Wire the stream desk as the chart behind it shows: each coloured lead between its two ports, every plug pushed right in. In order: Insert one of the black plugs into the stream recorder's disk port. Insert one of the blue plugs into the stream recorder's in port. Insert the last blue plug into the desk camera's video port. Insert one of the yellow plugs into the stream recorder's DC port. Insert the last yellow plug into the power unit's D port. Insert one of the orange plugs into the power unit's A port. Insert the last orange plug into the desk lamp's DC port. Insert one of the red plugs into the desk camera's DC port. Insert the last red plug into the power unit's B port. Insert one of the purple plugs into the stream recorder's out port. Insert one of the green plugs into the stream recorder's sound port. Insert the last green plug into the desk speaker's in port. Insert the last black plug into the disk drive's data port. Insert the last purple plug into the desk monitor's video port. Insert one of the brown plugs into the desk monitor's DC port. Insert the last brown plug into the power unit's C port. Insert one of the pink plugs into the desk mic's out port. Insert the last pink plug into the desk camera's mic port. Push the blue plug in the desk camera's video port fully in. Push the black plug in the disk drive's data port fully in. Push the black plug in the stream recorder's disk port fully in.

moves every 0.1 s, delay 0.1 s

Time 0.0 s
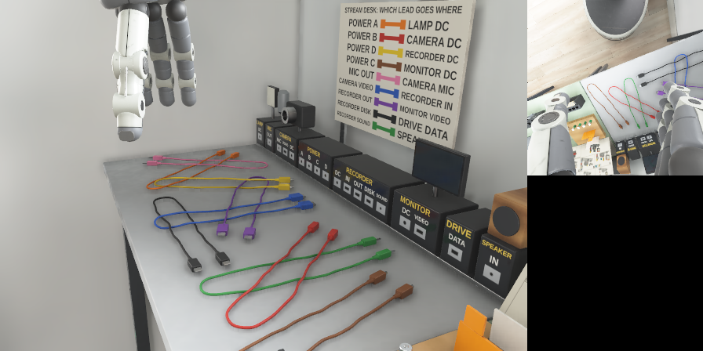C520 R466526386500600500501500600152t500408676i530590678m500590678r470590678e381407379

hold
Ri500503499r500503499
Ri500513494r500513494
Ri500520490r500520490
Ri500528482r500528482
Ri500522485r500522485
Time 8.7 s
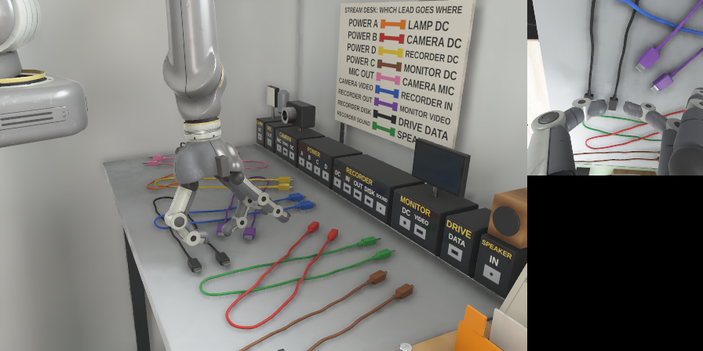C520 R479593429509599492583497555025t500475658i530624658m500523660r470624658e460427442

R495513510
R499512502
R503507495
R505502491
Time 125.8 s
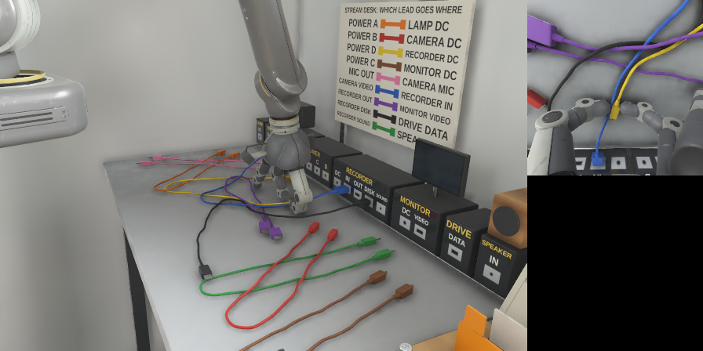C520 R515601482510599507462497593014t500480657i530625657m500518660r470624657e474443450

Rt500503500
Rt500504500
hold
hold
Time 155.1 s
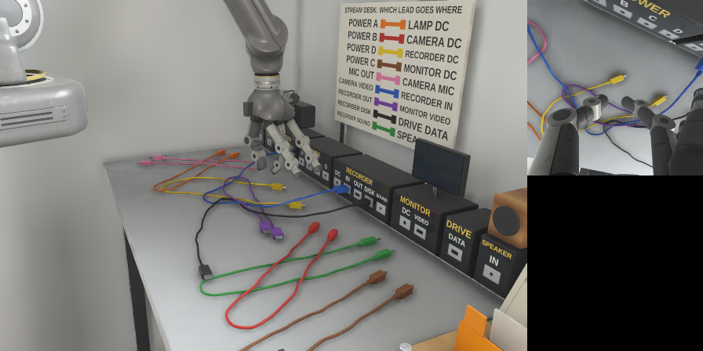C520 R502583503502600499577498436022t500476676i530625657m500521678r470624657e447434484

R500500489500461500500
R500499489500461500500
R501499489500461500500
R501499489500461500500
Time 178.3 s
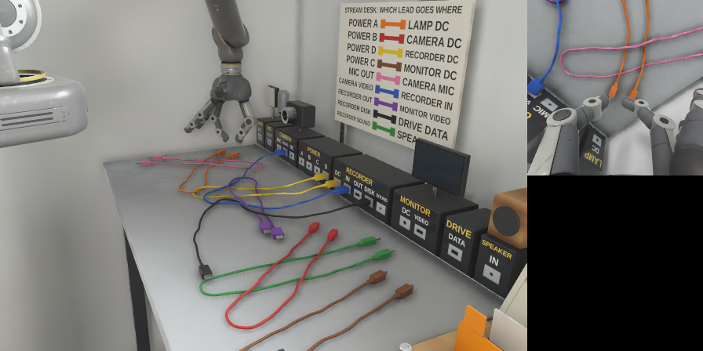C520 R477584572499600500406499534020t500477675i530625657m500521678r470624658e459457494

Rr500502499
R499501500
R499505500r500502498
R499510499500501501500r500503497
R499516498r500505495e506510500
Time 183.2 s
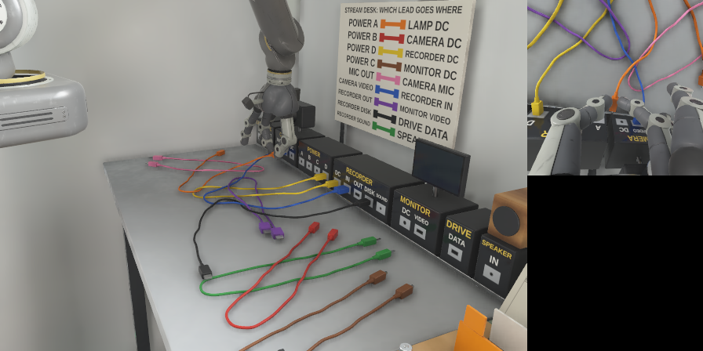C520 R508584531495599514444486582007t500483675i530595676m500513677r470595676e472447462

R516513500501503500500
R510510503
R505505503
R502502501
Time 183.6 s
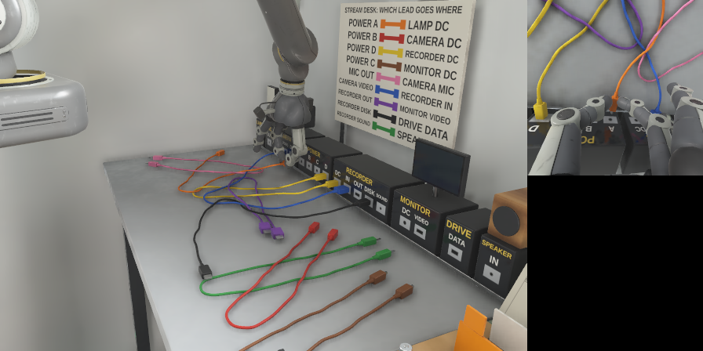C520 R514589530495599515448484584007t500483675i530595676m500513677r470595676e477453460

hold
hold
hold
R502499501
R504499502501500499500
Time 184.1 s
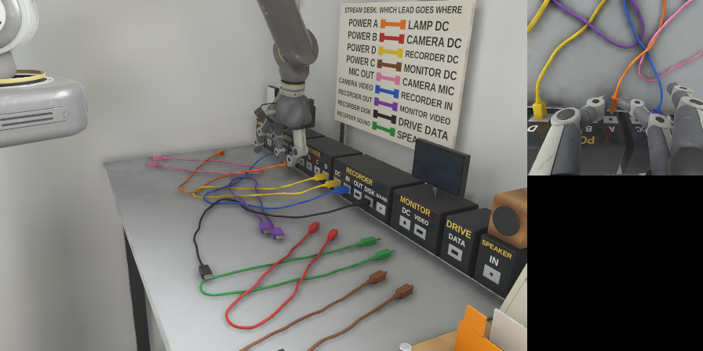C520 R515589531495599515448484584007t500483675i530595676m500513677r470595676e477453461

R505499503
R505499502
R505500502500501499500
R505500502
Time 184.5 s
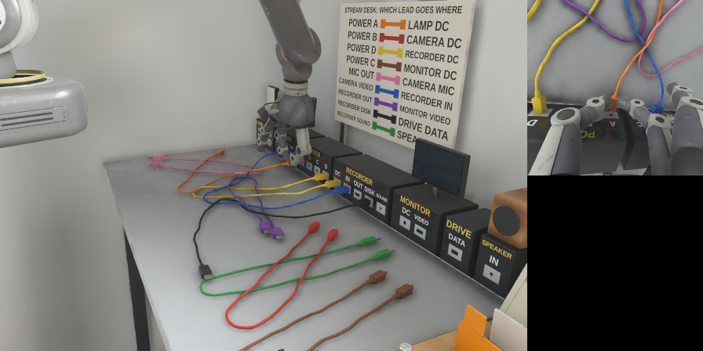C520 R517589532496599516448484584007t500483675i530595676m500513677r470595676e477454461

R504500502500500500500
R504500502
hold
hold
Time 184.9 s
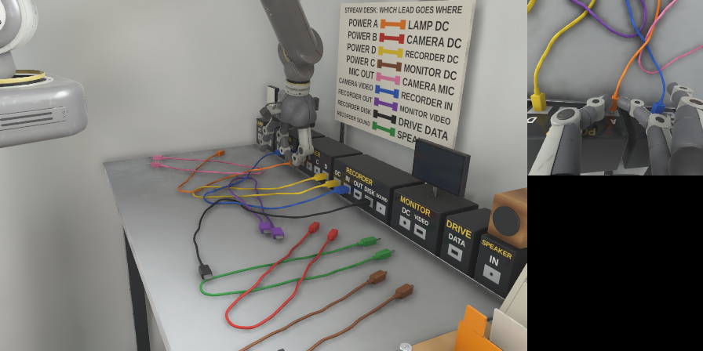C520 R518589532496599516449484584007t500483675i530595676m500513677r470595676e478455461

R503499501t500518492m500474488
R505499502t500520491m500472486
R506500502500499499500m500471486
R507500503501498499500m500471485
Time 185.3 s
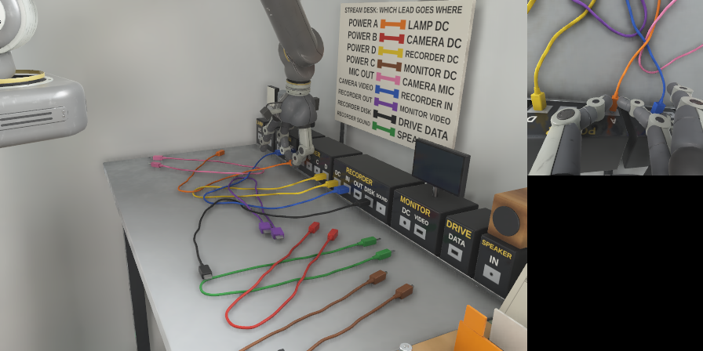C520 R519589532496599516448485584007t500483675i530595676m500513677r470595676e478455462

R508500503501498500500
R509499504500498499500
R510499504
R509500504501499499500
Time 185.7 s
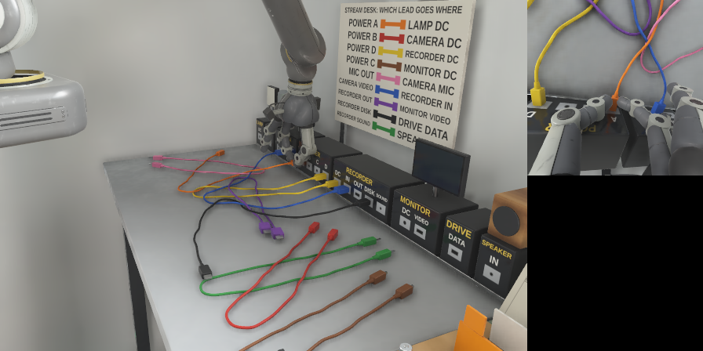C520 R520589532496599516445485582007t500483675i530595676m500513677r470595676e478456461

Rm500470484
hold
hold
R504499502
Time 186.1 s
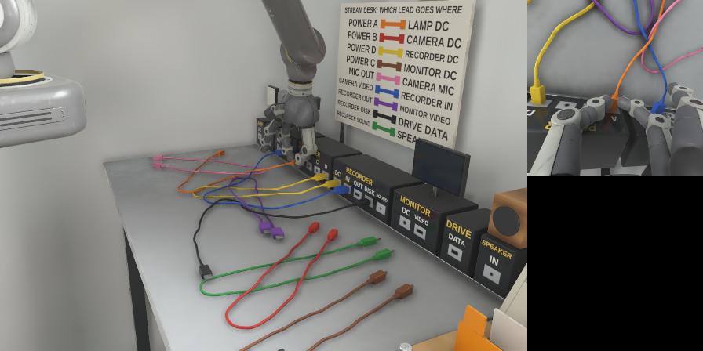C520 R520589533497599516444485581007t500483675i530595676m500513677r470595676e479456461

R501499500t500515494m500477489
R500499500t500505498m500492497
Rt500499500m500501500
Rt500498500m500502500
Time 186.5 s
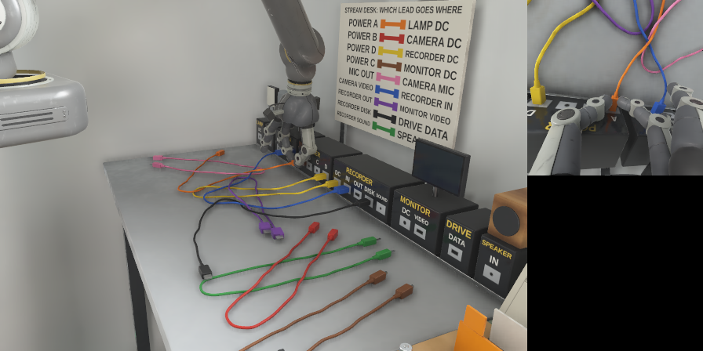C520 R520589532497599517444485581008t500483675i530595676m500514677r470595676e478455461

Rt500498500m500502500
hold
hold
R500497500
R499494498t500500499r500501500
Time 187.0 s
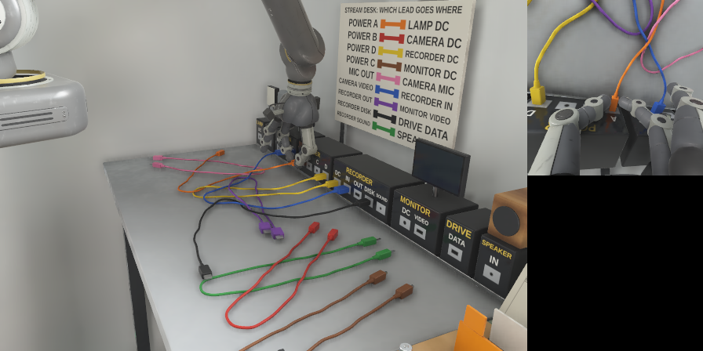C520 R520589532497599517444484581013t500480675i530595676m500516677r470595676e478456461

R494489495
R487486493
R478486496499497500500t500499500i500513493m500502500r500513493
R471489503498492500500t500497501i500517491m500504500r500520488
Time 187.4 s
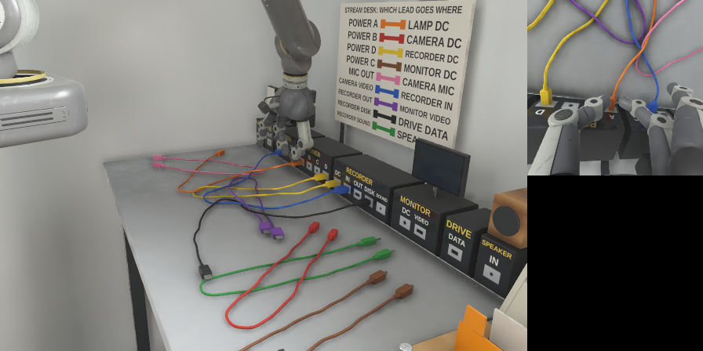C520 R516583530497599517444484581013t500480675i530595676m500516677r470596676e476451459

R468495516498486500500i500521487r500520487
R469499528497482500500t500497501i500516489m500503501r500517488
R469501533497480500500i500512491r500511491
R469500534497480499500i500509493r500507494
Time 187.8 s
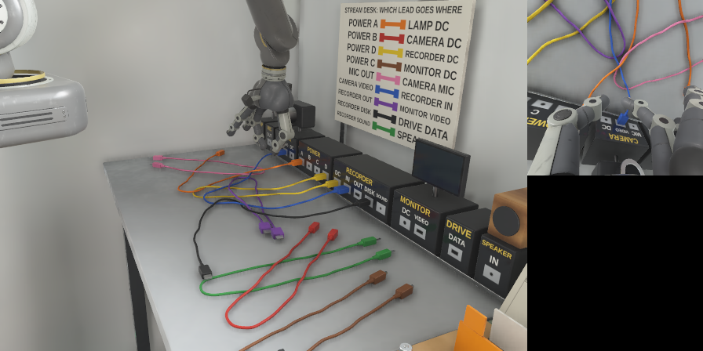C520 R500582541493599511424488563020t500478676i530619662m500521678r470622660e471448466

R469500534497480498500r500503497
R468500534498480498500r500503497
R468500534498480498500i500501499r500503497e491509525
R469500534498480498500r500503497
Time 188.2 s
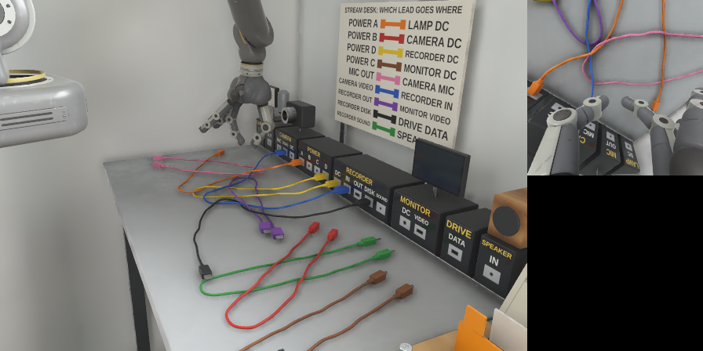C520 R486582556494600505407492537020t500477676i530624658m500521678r470620661e467451478

R468500534498479498500i500501499r500503497
R468501533498480497500i500502498r500503497
R469501533499481497500r500503497
R472501530499482497500r500506494
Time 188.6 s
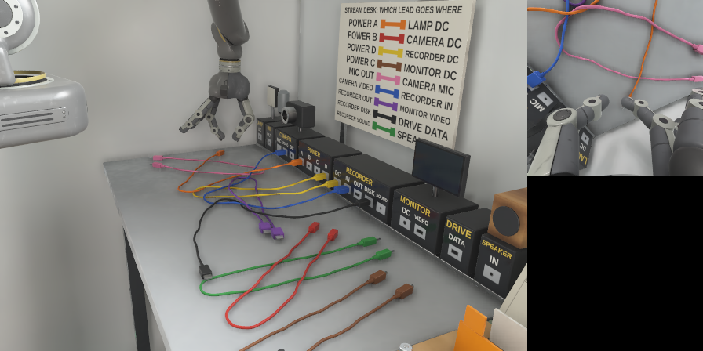C520 R472582571497600501400496506020t500477676i530623659m500521678r470617663e461456491

R480503521500487498500
R489506511500493499500
R496505504
hold
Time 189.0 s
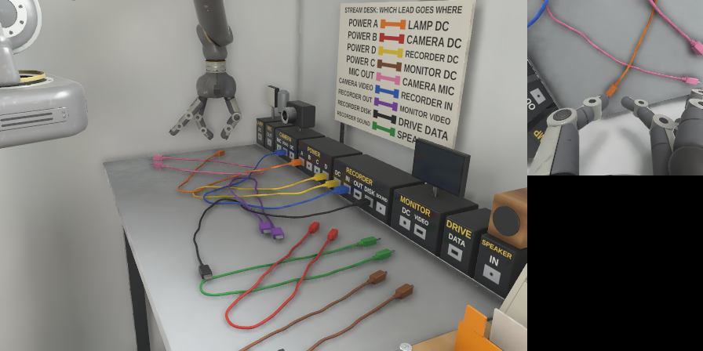C520 R466584577499600500400499493020t500477676i530623659m500521678r470619662e457459496

R500500500
hold
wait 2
R500505499t500497500m500503500
R501511498500501501500
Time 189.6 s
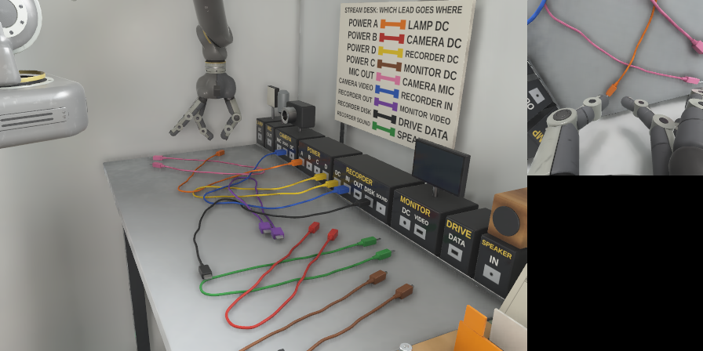C520 R466584577499600500400499493020t500477676i530623659m500521678r470619662e458459496

R502517498500502501500
R503520498500502500500
R501519498
R500516499500501500500
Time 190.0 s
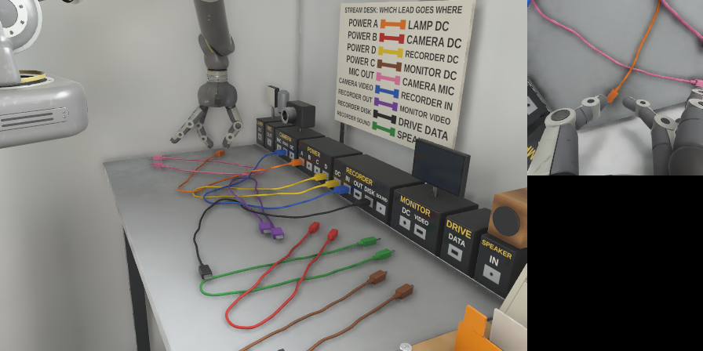C520 R467592576498600500400498495026t500475676i530623659m500524678r470619662e459464498

R500511500
R500507500
hold
hold
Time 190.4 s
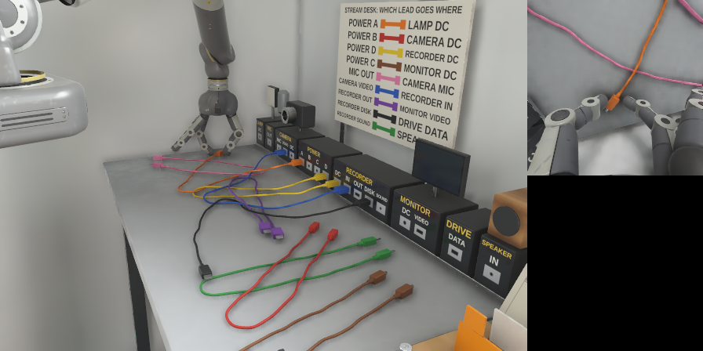C520 R467596576498600500400498496025t500475675i530623659m500524678r470619662e459466499

Rt500499501
hold
Rt500503501i500502498m500494500
Rt500504501
hold
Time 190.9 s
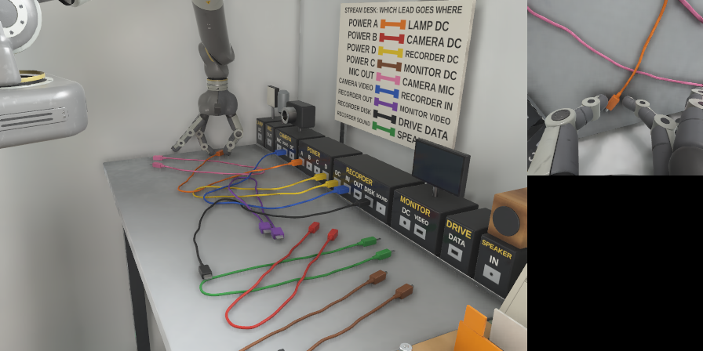C520 R467595576499600500400499496021t500476676i530622659m500520678r470619662e459466499

Rt500505500m500494500
Rt500506500m500494500
Rm500494500
Rt500501499m500498499
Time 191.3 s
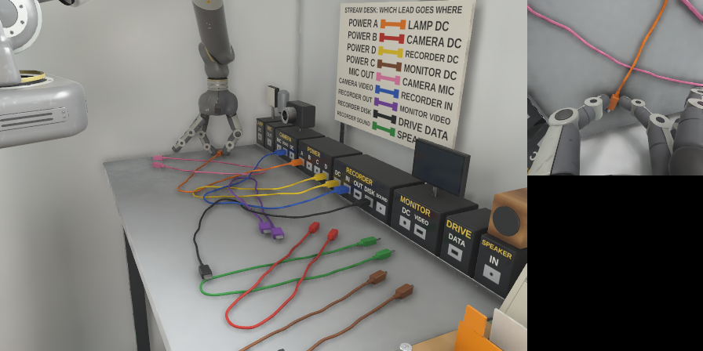C520 R467595576499600500400499496012t500480676i530622660m500515679r470619662e459466499

R498504499t500506497i500501499m500490495r500504496
Rt500513494i500497502m500481490r500501499
Rt500517493i500494505m500475488r500497503
Ri500492506m500477489r500495504
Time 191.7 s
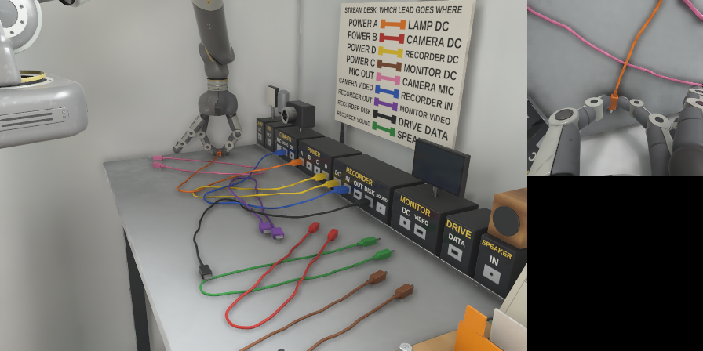C520 R467596577499600500400499496008t500481675i530616664m500512677r470616664e459466499

Ri500494504r500494504
Ri500495503r500494504
Ri500499501r500495503
Ri500502499r500494504
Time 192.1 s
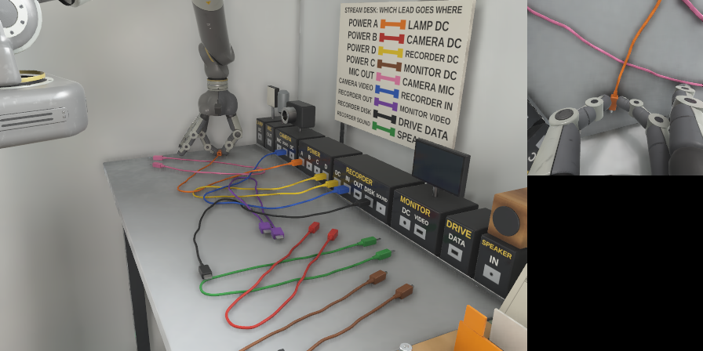C520 R467596577499600500400499496007t500481675i530605672m500512677r470609669e459466499

Rr500493504
hold
hold
Rr500496502
hold
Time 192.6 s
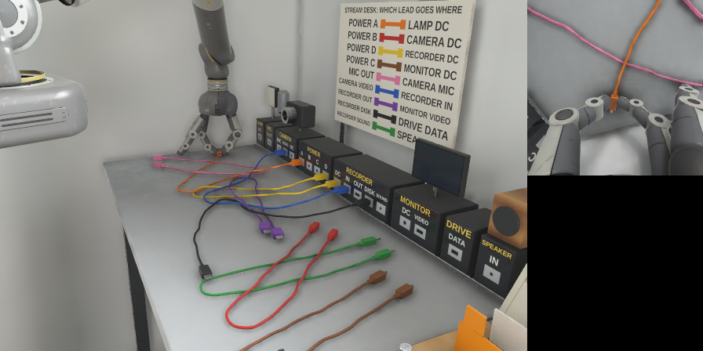C520 R467596577499600500400499496007t500481675i530608670m500512677r470600674e459466499

Rr500496502
hold
hold
R500500500500500500500r500497501
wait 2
Rr500498501
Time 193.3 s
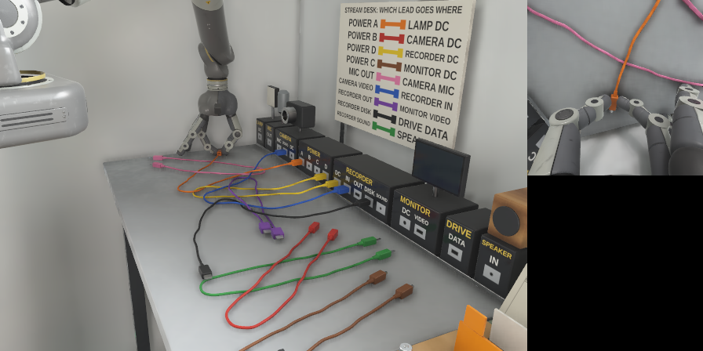C520 R467596577499600500400499496007t500481675i530608670m500512677r470596676e459466499

Rt500514495m500480491
Rt500506498m500491497r500499500
Rt500499500m500500499r500501500
Rt500498500m500501500
Rt500497500m500502499
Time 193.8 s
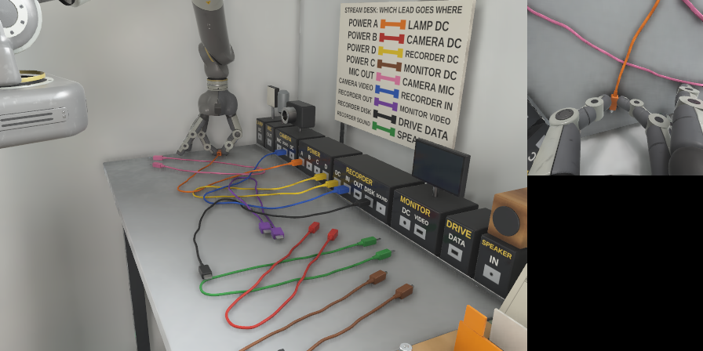C520 R467596577499600500400499496010t500481675i530608670m500514678r470596676e459466499

hold
hold
hold
R499500499500500501500t500499500
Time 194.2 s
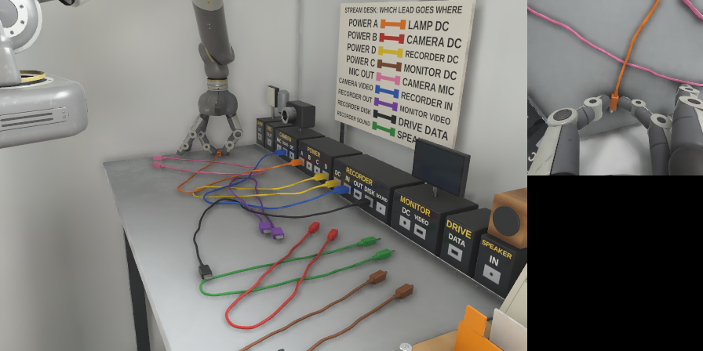C520 R467596577499600500400499496013t500479675i530608670m500515677r470596676e459466499

R499500498500501501500
R501500497500502500500t500499500
R501501497500502500500
R500502499
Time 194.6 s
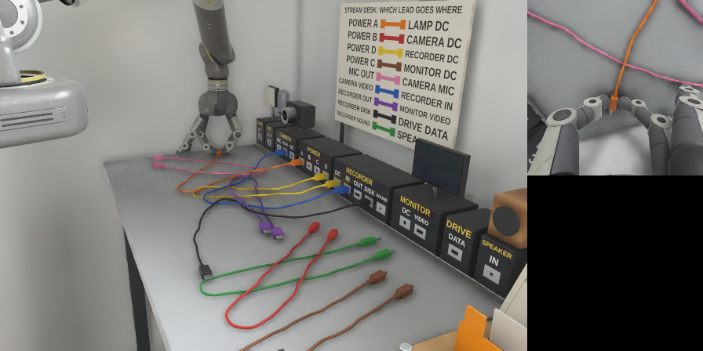C520 R467596576498600500400498498014t500478675i530608670m500515677r470596676e459465498

R500503500
hold
hold
Rt500501501i500516487m500498501r500529481
hold
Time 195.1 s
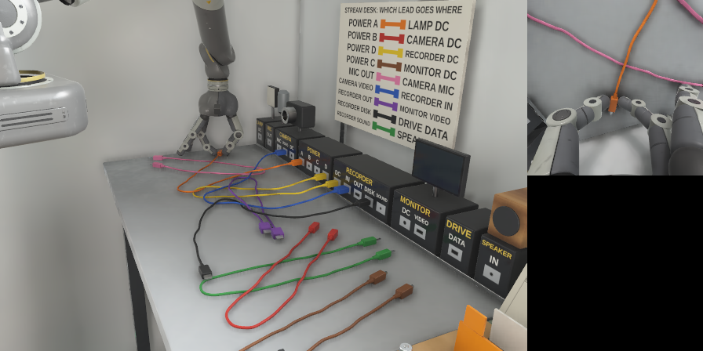C520 R467596576498600500400498499013t500479674i530608670m500515677r470597676e459465498

hold
Rt500502501m500501500
Rt500502500i500501499m500494498r500502499
Rt500508497i500494505m500484493r500494505
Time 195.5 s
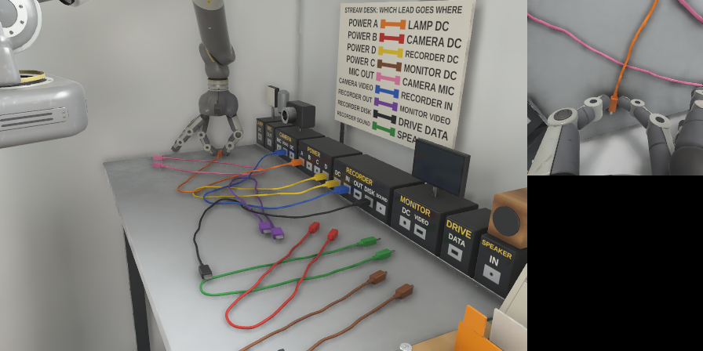C520 R467596576498600500400498499012t500480675i530624658m500515678r470624657e459465498

Rt500514494i500493506m500475488
Ri500492506r500489509
Rt500515494i500492506r500494505
Ri500492506r500496503
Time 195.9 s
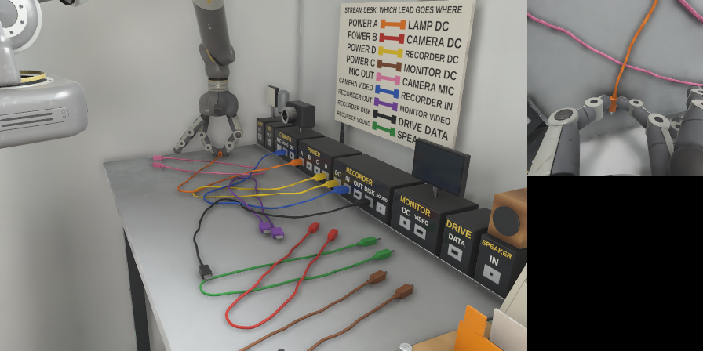C520 R467596576498600500400498499007t500481674i530616664m500511677r470612667e459465499

Ri500492505r500497502
Ri500492505m500478490
Ri500492505
Ri500492505r500499501
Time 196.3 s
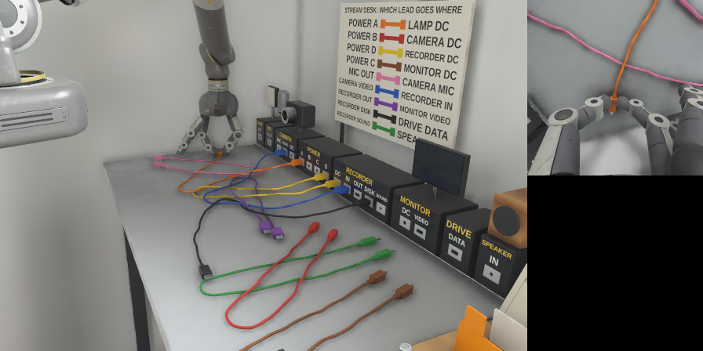C520 R467596576498600500400498499007t500481674i530607670m500511677r470609670e459465499

Ri500492505r500498501
hold
Rr500499500
hold
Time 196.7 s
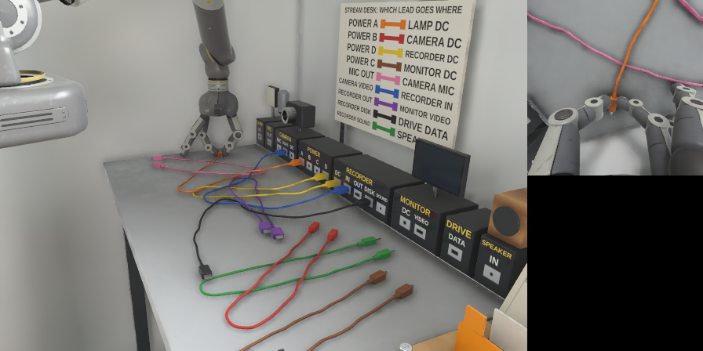C520 R467596576498600500400498499007t500481674i530599675m500511677r470603673e459465498

hold
R498500499
R499497499
R500492500
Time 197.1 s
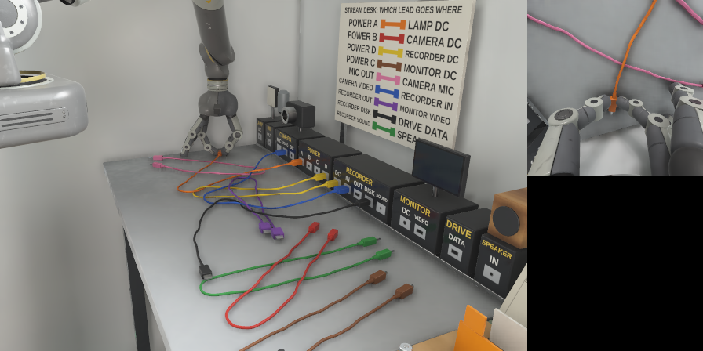C520 R467595575498600500400498498007t500481674i530598675m500511677r470601675e459465498

R500486500
R499480499
R498476495
R493475486
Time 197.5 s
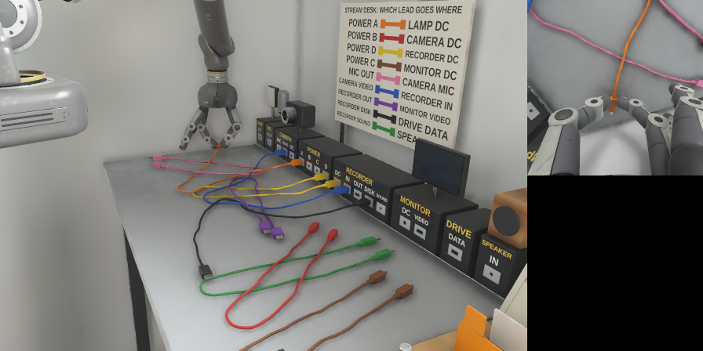C520 R466587574498600500400498498007t500481674i530598675m500511677r470601675e458459495

R490477478500503503500
R494483475501510510500
R502489479503517517500
R512496489506523522500
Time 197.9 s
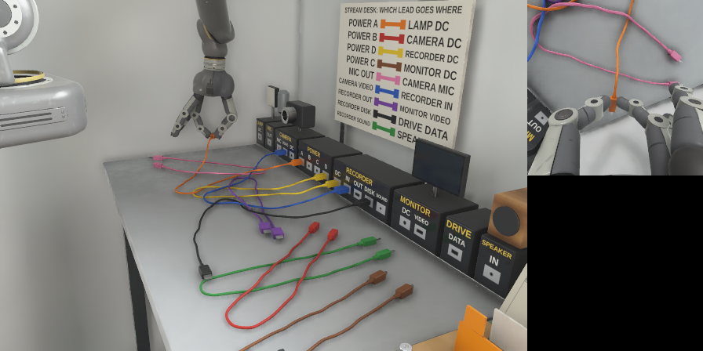C520 R463580566489599503401489509007t500481674i530598676m500511677r470601675e460451488

R517500498509526525500
R520502504512527525500
R521504506514527524500
R521504506516527522500
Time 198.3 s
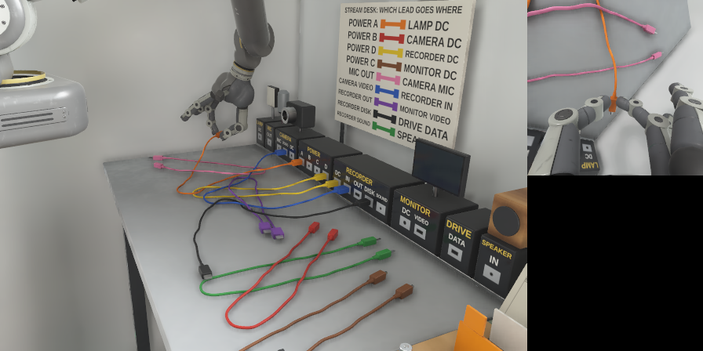C520 R471579566458585531426448543007t500481674i530598676m500511677r470601675e481465465

R520505506518527520500
R519505506519527517500
R519506509519526515500
R519508516518523512500
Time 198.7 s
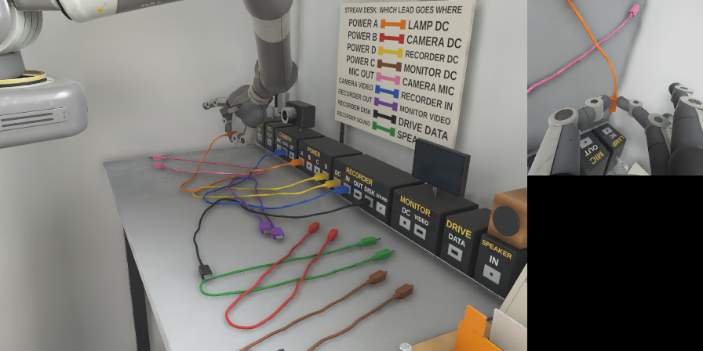C520 R479581571459561568462421548007t500481674i530598676m500511677r470601675e492486441

R518511522515518508500
R512514526509510504500
R507515528503504502500
R504513526
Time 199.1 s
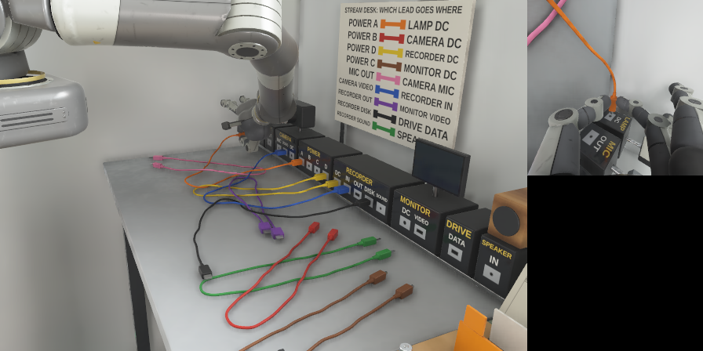C520 R485585580467548581476412541007t500481674i530598676m500511677r470601675e494503437

R503510521
R503508516
R503506513
R502504509
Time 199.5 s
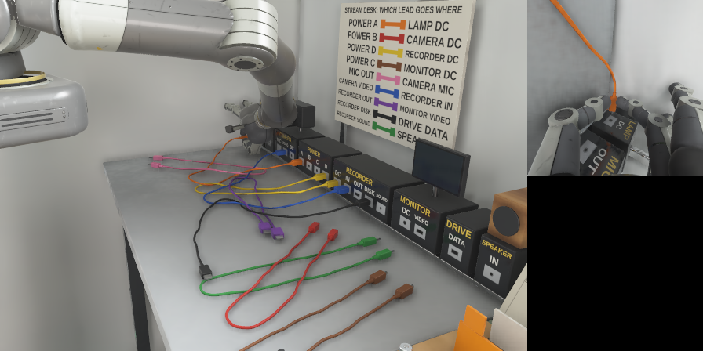C520 R486590590467547582477412542007t500481674i530598676m500511677r470601675e492510448

R501502504
R501500501
hold
hold
hold
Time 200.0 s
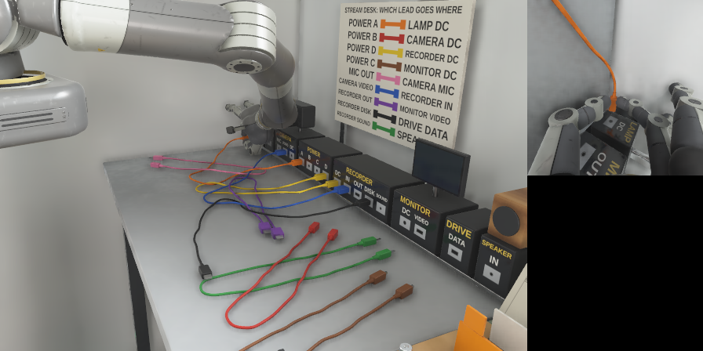C520 R486590591467547582477412542007t500481674i530598676m500511677r470601675e492511449

R503500501500501499500
R506499502
R507499503t500515494m500479491r500507496
R507500503
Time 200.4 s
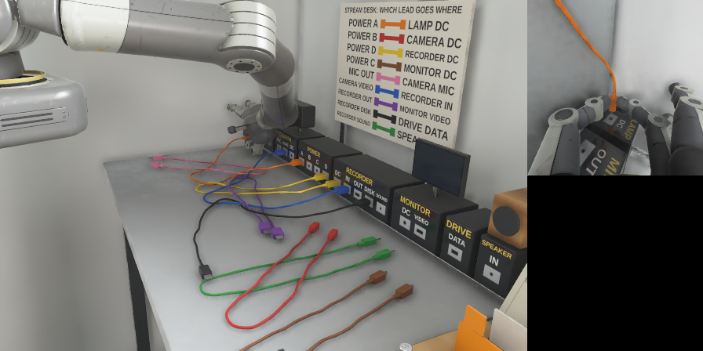C520 R489590592468548582476412542007t500481674i530598676m500511677r470601674e492510450

R507500503
R507499503
R505500503
R505500502
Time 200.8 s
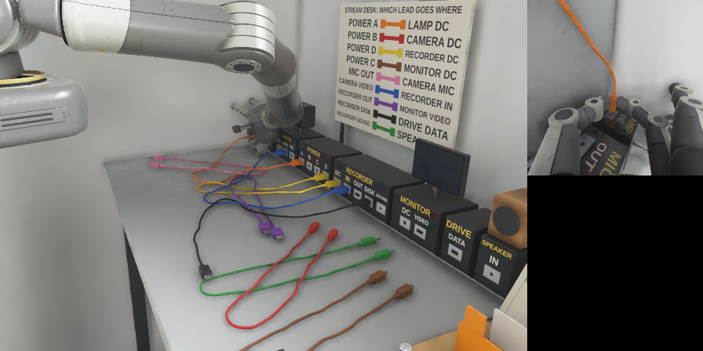C520 R491590593468548582476412542007t500481674i530598676m500511677r470607671e491511451

R504499501501500499500
hold
R503500501
hold
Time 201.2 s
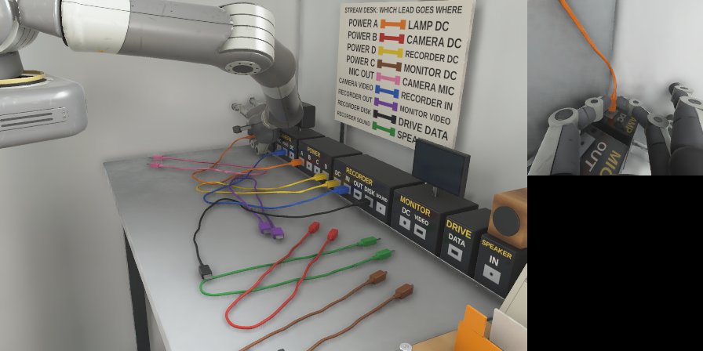C520 R491590593469547582476412541007t500481674i530598676m500511677r470607671e491511451

Rt500517492m500476487
R504500502t500519492m500473486
R506499502t500520491m500472485
R507499503
R508500503
